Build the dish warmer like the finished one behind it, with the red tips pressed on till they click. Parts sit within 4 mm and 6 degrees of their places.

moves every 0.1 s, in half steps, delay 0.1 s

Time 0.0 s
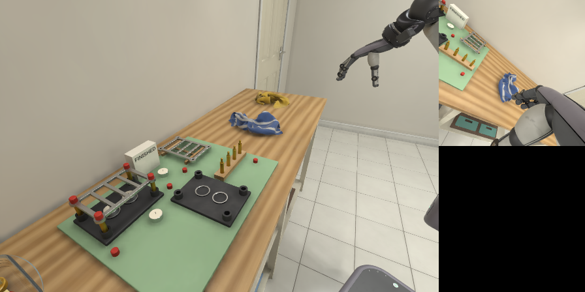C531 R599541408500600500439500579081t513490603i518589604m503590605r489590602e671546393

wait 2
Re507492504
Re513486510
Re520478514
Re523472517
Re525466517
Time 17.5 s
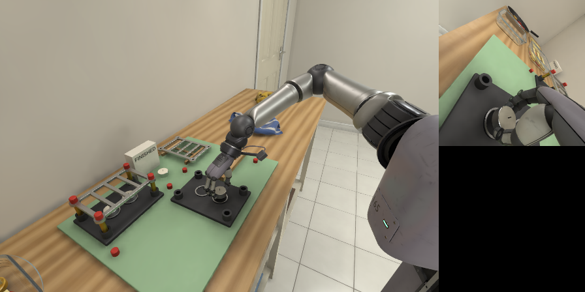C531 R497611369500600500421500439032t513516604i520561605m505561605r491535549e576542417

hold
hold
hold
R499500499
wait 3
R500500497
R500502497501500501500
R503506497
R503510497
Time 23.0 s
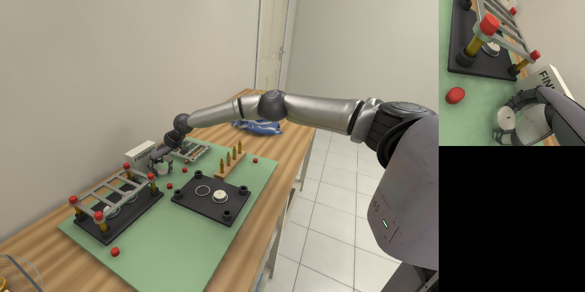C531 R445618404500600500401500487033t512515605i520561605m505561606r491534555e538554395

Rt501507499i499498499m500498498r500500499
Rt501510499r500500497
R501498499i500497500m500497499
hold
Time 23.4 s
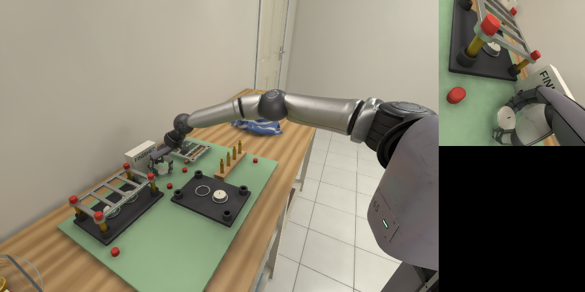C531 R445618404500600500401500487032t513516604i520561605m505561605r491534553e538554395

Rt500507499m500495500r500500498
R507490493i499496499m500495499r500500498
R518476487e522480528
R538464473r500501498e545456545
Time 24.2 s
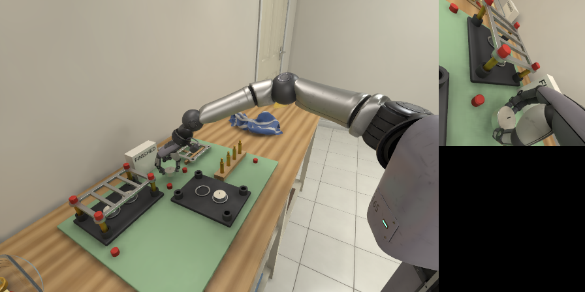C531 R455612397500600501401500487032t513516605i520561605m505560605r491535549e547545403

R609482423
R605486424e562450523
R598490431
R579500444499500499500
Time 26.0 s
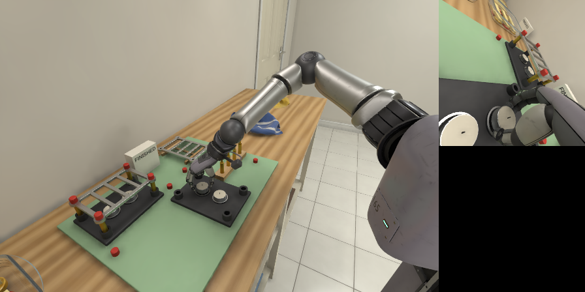C531 R483613377500600500401500486032t513516605i520561605m505560605r491536548e564532411

hold
hold
hold
Rt500506499m500498500
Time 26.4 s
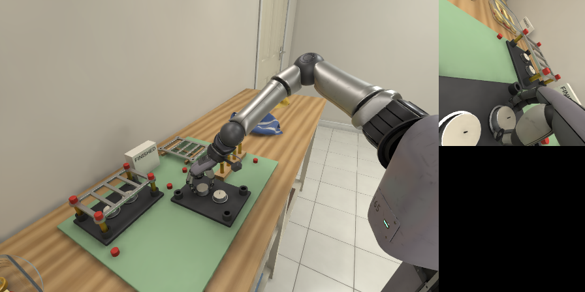C531 R483615377499600500401499486032t512516605i520561606m505560605r491536548e563533411

R501502499t500503500i500499500m500499500
R501500499t500499500i500501500m500501500
R501496499t500498500i500502500m500502500
R501478499t500497500i500504500m500504500
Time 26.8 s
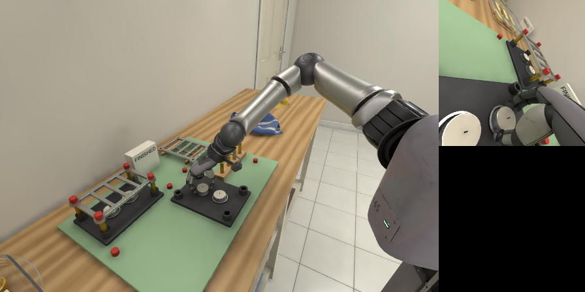C531 R483615377499600500401499486033t512515605i520561606m505560605r491536548e563533411

R503454503t501502500i500498500m500500501r500498507
R514430517t501507499i499495499m500497499
R527420535t501511499i499493499m500495499r500499503
R544424558t500503500i500499500m500499500r500500502e592504530
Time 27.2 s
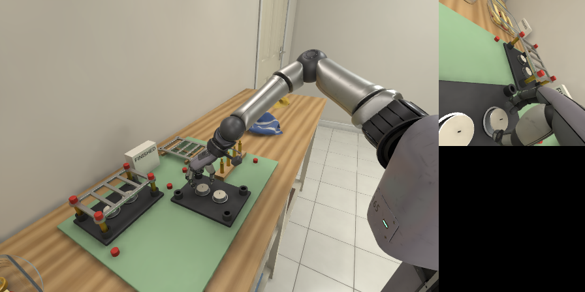C531 R483610378500600500401500486035t512514605i520562606m505562605r491534552e566530411

R556436577t500503500i500498500m500499500
R562454582499500499500t500500501i500501501m500499501
R558468578t500503500i500498500m500499500
R546486564t500499500i500501500
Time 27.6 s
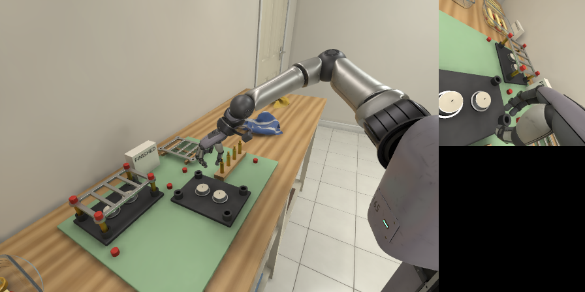C531 R492597390499600500401499487025t513521604i520557605m505559605r491534555e583533416

R537498548t500499500
R522504528t500499500i500501500
hold
hold
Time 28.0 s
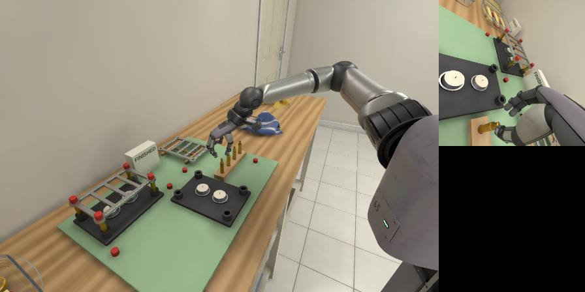C531 R499596399500600499401500486025t513521604i520558605m505558605r491534555e594542419

R500500500
hold
hold
R499516499
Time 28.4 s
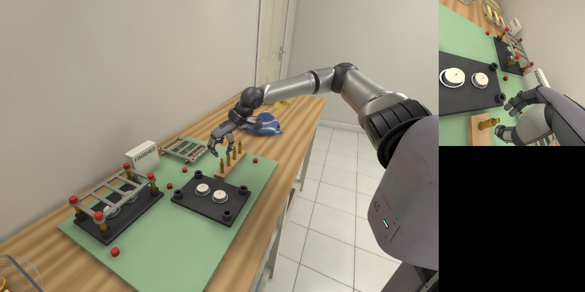C531 R499596400500600499401500486025t513521604i520558605m505558605r491534555e594542419

R497534497
R497552497
R496558499
R499552499
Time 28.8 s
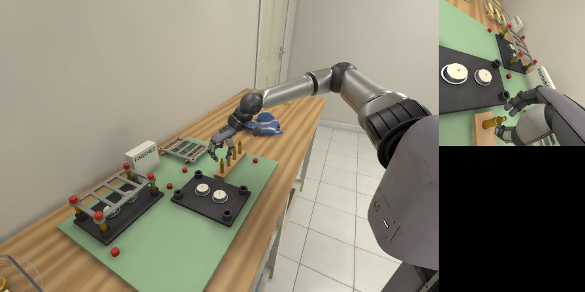C531 R499601400500600500401500486025t513521604i520558605m505558605r491534555e593542419

R501542499t500504500i500496500m500497500
R501526499503500500500t500505500i500495500m500496500
R500514497t500505500i500495500m500496500
Rt500504500i500495500m500496500
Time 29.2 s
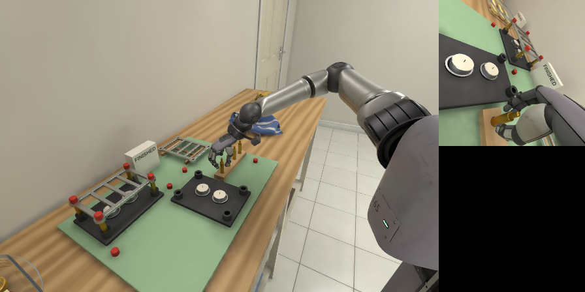C531 R499609400500600500401500487018t513524604i520554605m505555605r491534555e591542419

R500502497500500500500t500504500i500495500m500496500
Rt500504500i500494500m500496500
Rt500505500i500494500m500496500
Rt500499500i500499500m500496501
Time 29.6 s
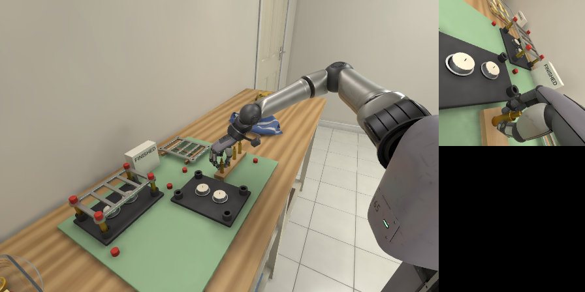C531 R499610400500600500401500487010t513528605i520549606m505550605r491534555e590541419

Rm500496500
Rm500495500
Rt501505499i500496499m500499499
Rt501511497i499494498m500498498r500500499
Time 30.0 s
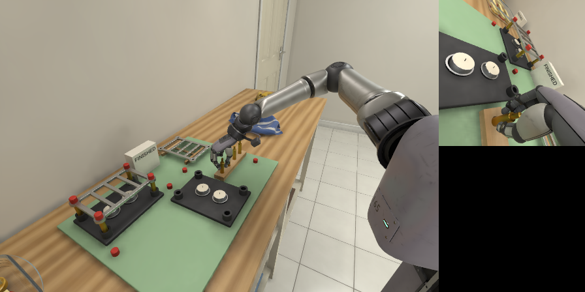C531 R499610400500600500401500487009t513526605i520549606m505546606r491534555e590541419

Rt501513496i499493498m500498498r500500497
R500486497t501511497
R500466497m500497499
R492442497r500500498
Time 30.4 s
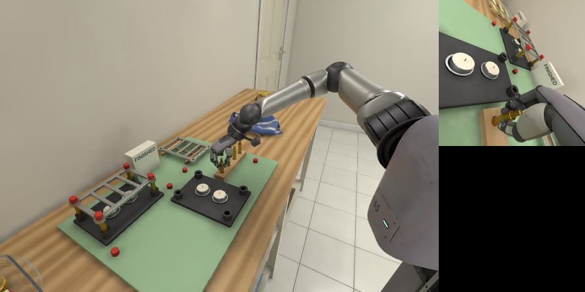C531 R499610400500600500401500487006t512529604i521548606m505547605r491534553e590541419

R479424493500500503500r500500498
R455424488
R427440483499500504500t502511497i498492497m500495498r500501498e436448484
R408466478500500506500t502512496i498491497r500501498
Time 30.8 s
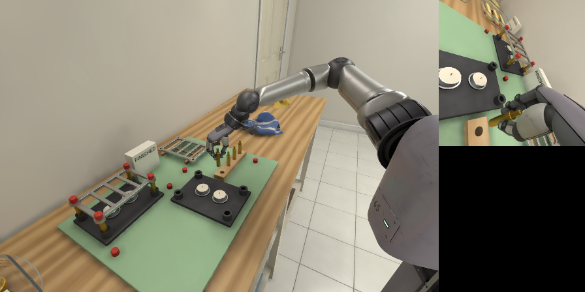C531 R496599400499600500401499487006t512529604i521548606m505547605r491534551e590538418

R407494477t502513496r500501498
R427516480r500501498
R453532487500500503500
R477532491m499495497r500501499
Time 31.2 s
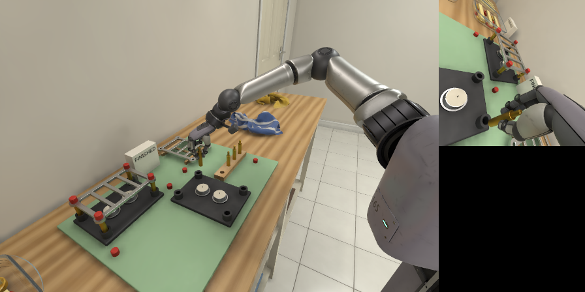C531 R480597396497600500401497487005t512529604i521548606m505547605r491535548e575530414

R493522496500500503500
hold
hold
R501498499i497490496m500496498
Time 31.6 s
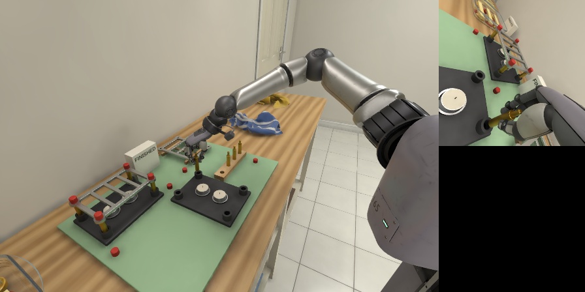C531 R478601396496600500401496487005t512530604i521548606m505546604r491536547e571531413

hold
hold
R503500500496500499500
R503504500493500499500
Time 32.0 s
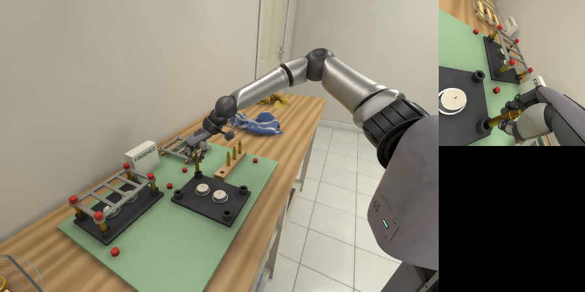C531 R478601396496600500401496487005t512530604i521548606m505546604r491536547e571531413

R503508500
R501512499
R501514499m500497499
R501514499
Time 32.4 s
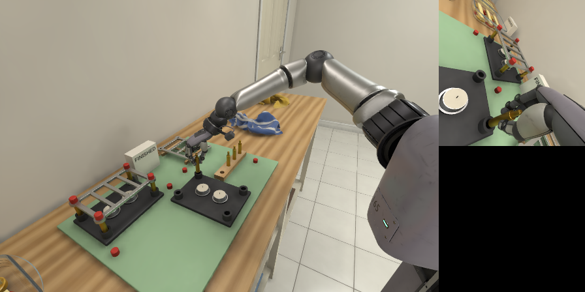C531 R478602396497600496401496487005t512530605i521548606m505546604r491536547e571532414

R501512499
R500512497
R500512497
R500514497
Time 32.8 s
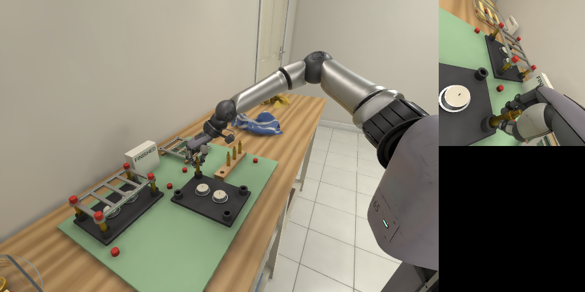C531 R478605396497600497401496487005t512530604i521548606m505546605r491536547e570533414

R501514499
R501512499
R501510499
hold
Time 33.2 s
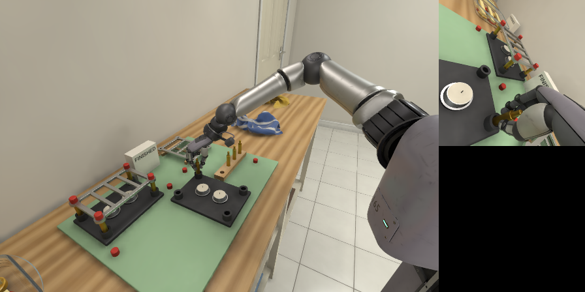C531 R478607396497600496401496487005t512530604i521548606m505546605r491536547e569533413

hold
hold
R500500497t502507498i498494498m500498499
R500498497t500501500i500499500m500499500
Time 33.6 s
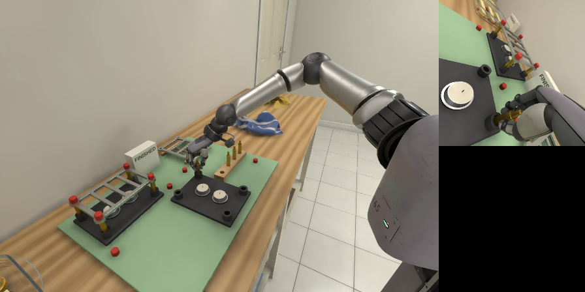C531 R478608396497600497401496487005t512530604i521548606m505546605r491536547e569533413

Rt500499500i500501500m500501500
R501494499
R501474499t500499500i500501500m500502500
R501450499t500498500i500502500m500503500
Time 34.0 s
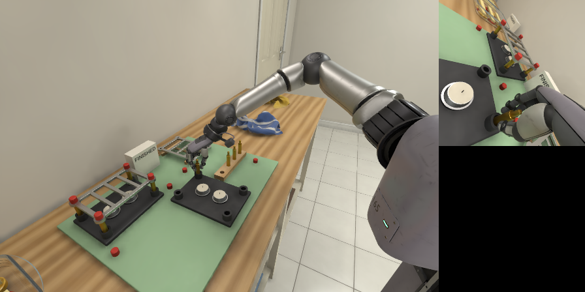C531 R478607396497600497401496487008t512528605i521550606m505547605r491536547e569533413

R501420499t500491500i499511499m500511500r500499503e527486504
R508402503501500499500i499509499m500510500r500498505e534486506
R528400517t501495499i499506499r500498506
R552412536503500497500t501499500
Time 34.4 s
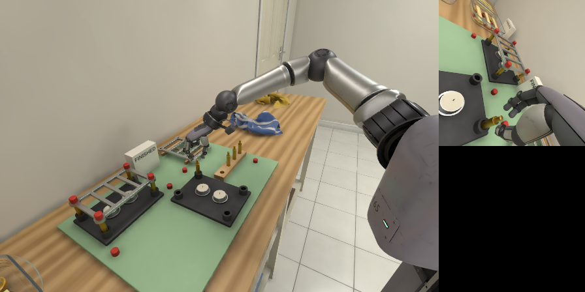C531 R479595397497600497401497487025t512520605i520558605m505557605r491534551e573531414

R576446554503500497500m501501500r500500503
R590478565i500499500
R596510571503500497500
R594526570503500497500r500500501
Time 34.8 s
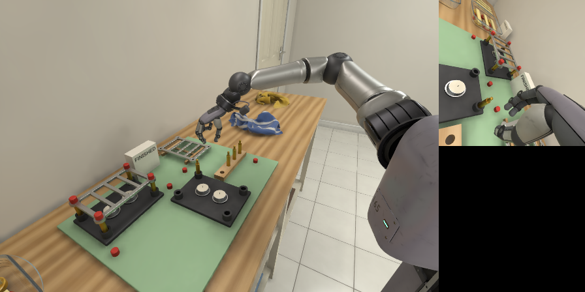C531 R492586406498600498401498487026t513520605i520558605m505558605r491534555e587535417

R589536564503500494500
R579538557
R562536546
R545534534
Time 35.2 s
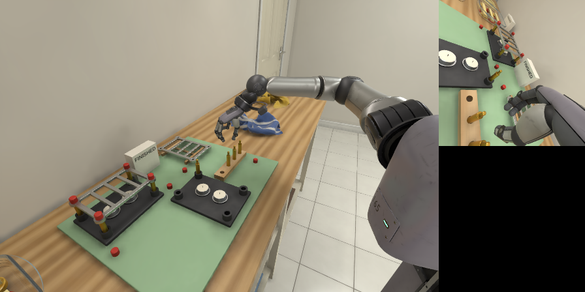C531 R506592417500600499401500487025t513520605i520558605m506558605r491534555e602552419

R527524519
R513512507501500499500
hold
hold
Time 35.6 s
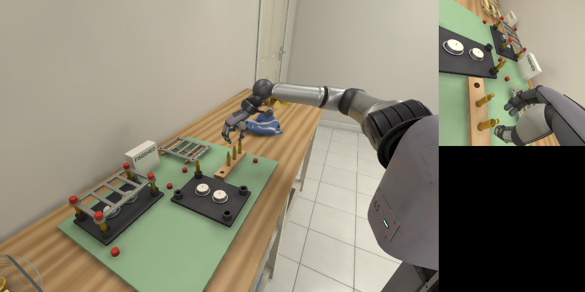C531 R511596420500600499401500487025t513520605i520558605m506558605r491534555e607561417

hold
R499518499
R499536499501500501500
R499554499
R499560499
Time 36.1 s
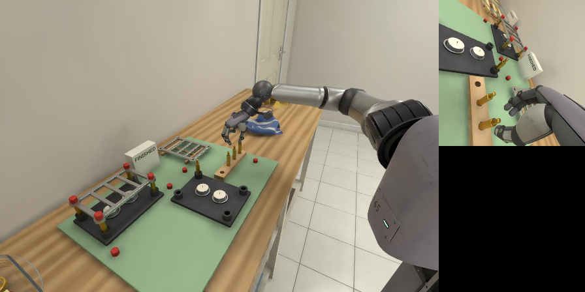C531 R511598421500600500401500487025t513520605i520558605m506558605r491534555e607561417

R501554499
R501544499t500506499i500496500m500496500
R500528497m500495500
R500516497t500506500i500495500
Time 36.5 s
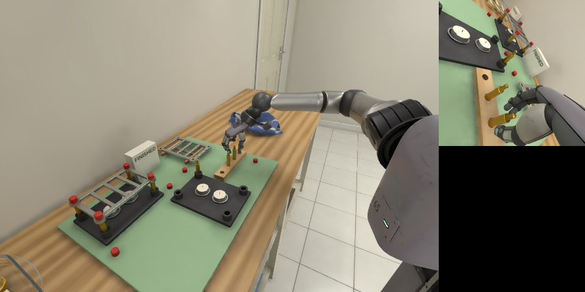C531 R511607421500600500401500487024t513521605i520557605m506558605r491534555e607562417

Ri500495500m500495500
Rt500503500i500495500m500495500
Rt500504500i500495500m500495500
Rt500505500i500495500m500495500
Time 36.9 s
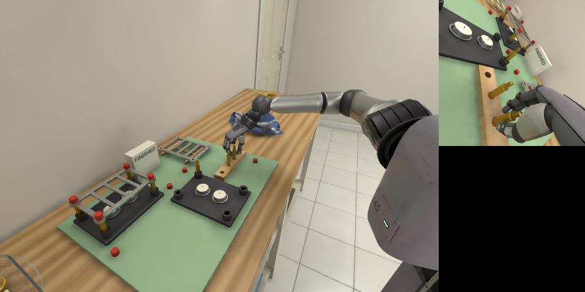C531 R511610421500600500401500487011t513527605i520551605m506551605r491534555e607562417

Rt499500500i500499500m500495500
Rt500504498i499498499m500499499
Rt501510497i499496498m499497498r500500498
Rt501511497
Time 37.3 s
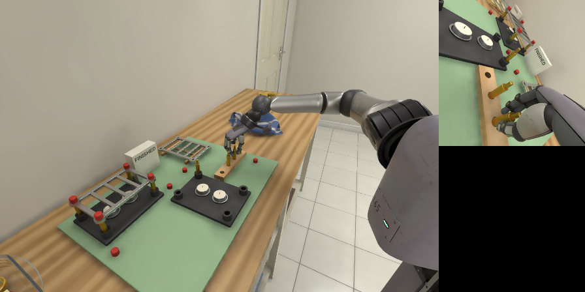C531 R511609421500600500401500487009t513527605i520549606m506548606r491534555e607562417

Rr500500497
Ri499495498m500496498
R499484499500498500500i498494498r500500498
R499460499r500500498
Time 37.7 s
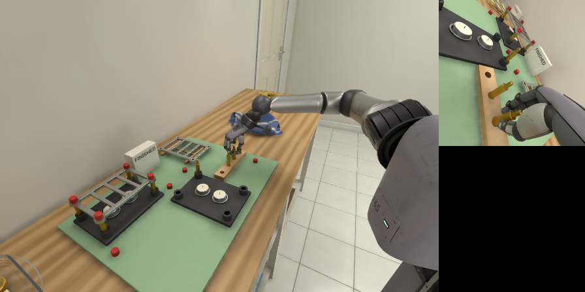C531 R511610421500600500401500487006t513530604i520549605m505548605r491534552e607562417

R499426493500492500500t501509497r500500498
R497398483500486500500r500500498
R496388462501478501500t501511496i499493498m500496498r500501498
R492394432500472503500t501512496i499492498m500495498r500501498
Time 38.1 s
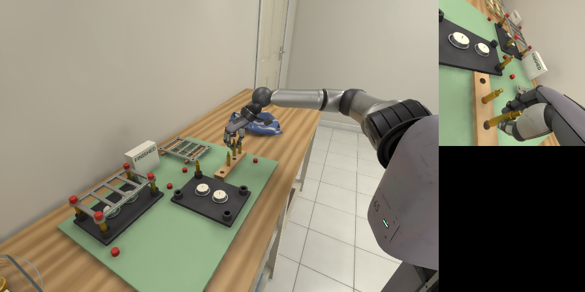C531 R511600420500600500401500483006t513530604i520549605m505548605r491534550e607561417

R489422401499468501500i499492497r500501498
R486454378499464501500
R485488366499462501500r500501499
R484510361499462501500
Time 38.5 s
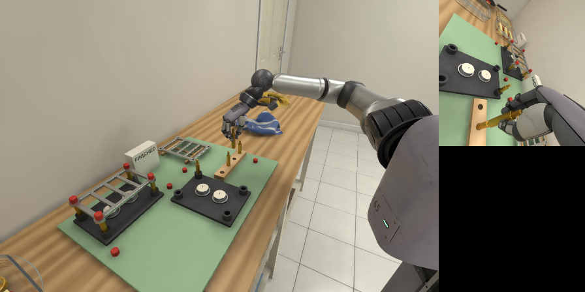C531 R509586406499600500406499466006t513530604i520549605m505548605r491535548e604554418

R484524361499462501500
R484530361497462503500
R485536360497462503500
R484536361497464503500
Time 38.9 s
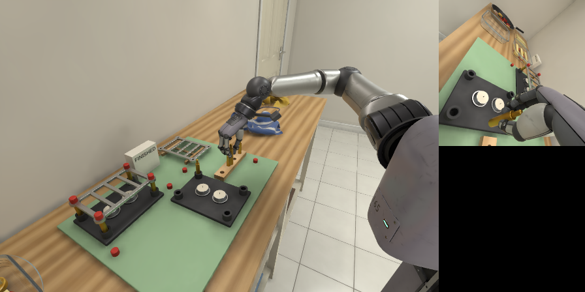C531 R506588386498600500414498449006t513530604i521549605m505548605r491536547e596543419

R485538366497468503500
R485536377499472501500
R489538398499478501500
R490538425499484501500e431482478
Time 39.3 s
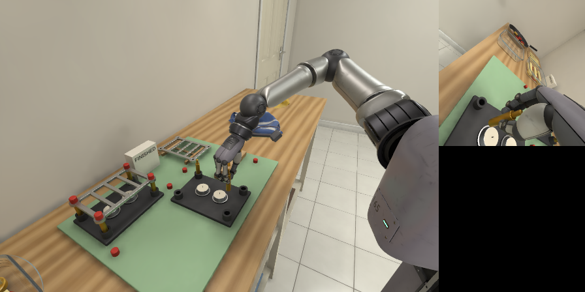C531 R503594361497600498428497431006t513530604i521549605m505548605r491536547e581531416

R495532452
R499520476
R501508490499498501500
hold
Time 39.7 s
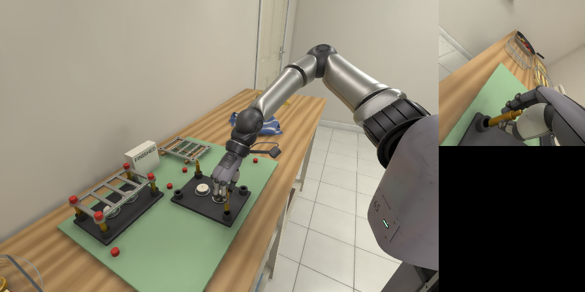C531 R502600351497600497433496426006t512530604i521549605m505548605r491536547e571528412

hold
hold
hold
R499502499
R500506500
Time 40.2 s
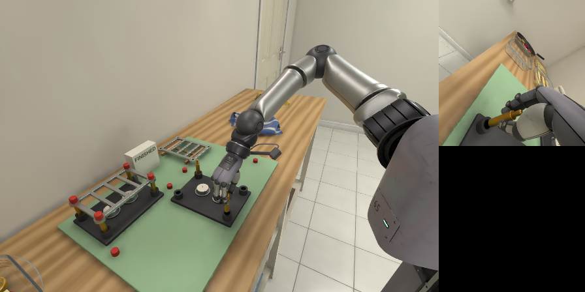C531 R502600351497600497433495426006t512530604i521549605m505548605r491536547e571529413

R500510500
R500512500
R500512497
R500514497
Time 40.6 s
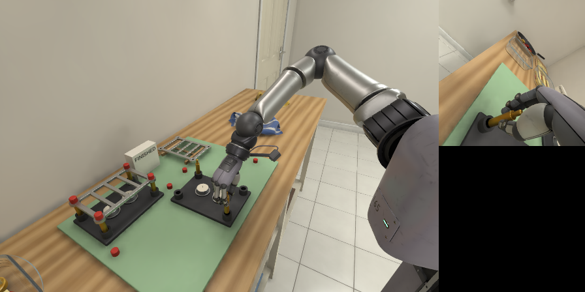C531 R502602351497600497433495426006t512530604i521549605m505548605r491536547e571529413

R500514497
R501514499
R501514499
R500512497
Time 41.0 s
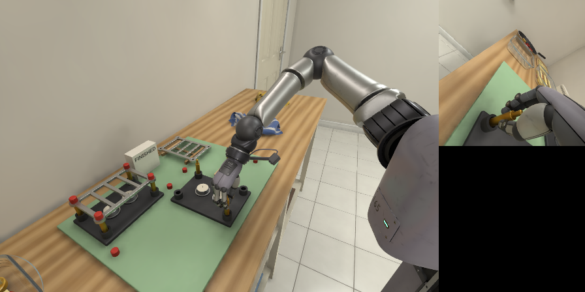C531 R502605351497600497433495426006t512530604i521549605m505548605r491536547e570529412

R500512497
R499512499
R501512499
hold
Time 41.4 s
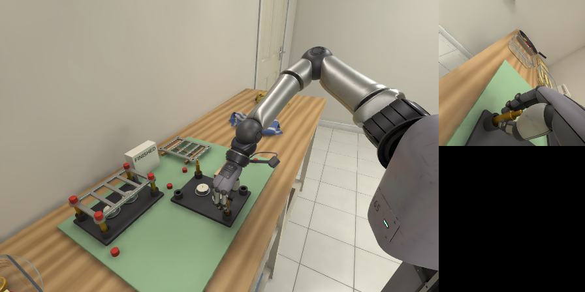C531 R502607351497600497433495426006t512530604i521549605m505548605r491536547e569530412

R501504499t503511496i498492497
hold
hold
R499500499t501507498i499495499m500497499
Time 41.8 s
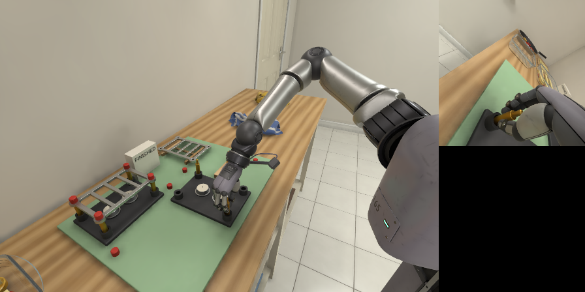C531 R502608351496600497433495426006t513530604i520548605m505548605r491536547e568530412

R499498499t500501500i500499500m500499500
Rt500499500i500501500m500501500
R500494497
R500474497t500499500i500501500m500502500
R500448497t500498500i500502500m500503500
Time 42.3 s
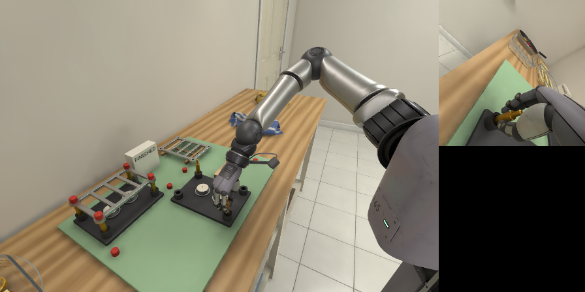C531 R502608351497600497433495426009t513528604i521550606m505549605r491536547e568530412

R500418500t500492500i500509500m500509500r500499503
R501398504500498500500i499508500r500499504
R501386518501496499500t500495500i499505500r500499504
R503388540501492499500r500499504e551510514
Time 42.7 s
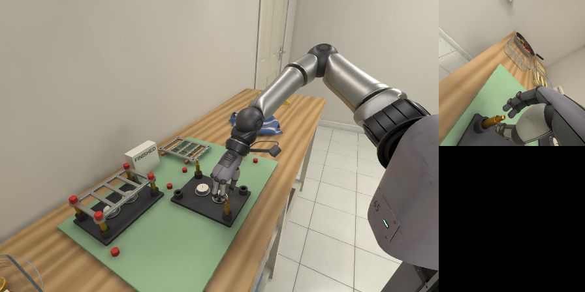C531 R502596352497600497433495426022t513522604i521557606m505556605r491535550e573528413

R502410571501492499500r500499504e554526520
R504440598500490497500e552538521
R505476616503490497500e545544520
R505506622503490497500r500500501
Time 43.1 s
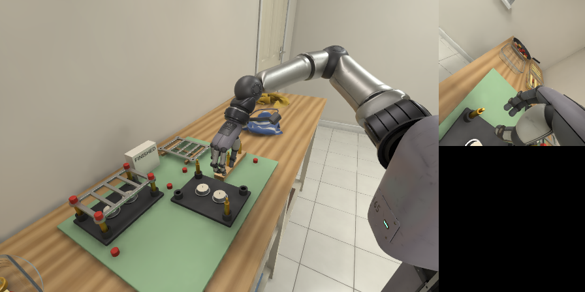C531 R502581362497600497436496423025t513520604i520558606m505558605r491534554e582530416

R504528623503490497500
R504538623503490497500
R505544622503490497500
R505546619503492497500
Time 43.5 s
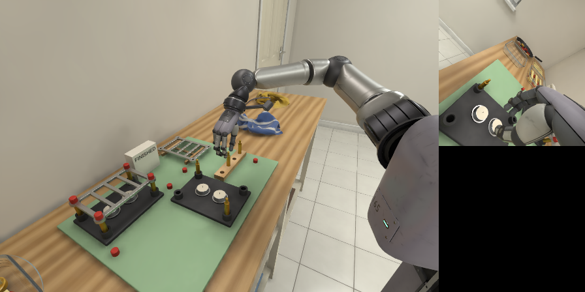C531 R503583383499600498441498419025t513520604i520558606m505558605r491534555e588538418

R505544610503492497500
R502542599
R502540579503494500500
R501538558
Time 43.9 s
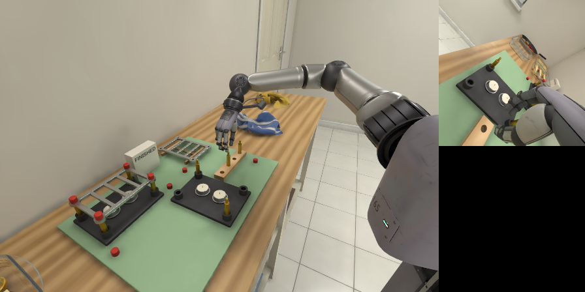C531 R504591402501600499445499417025t513520604i520558606m505558605r491534555e588541418

R501526533
hold
R500502503
hold
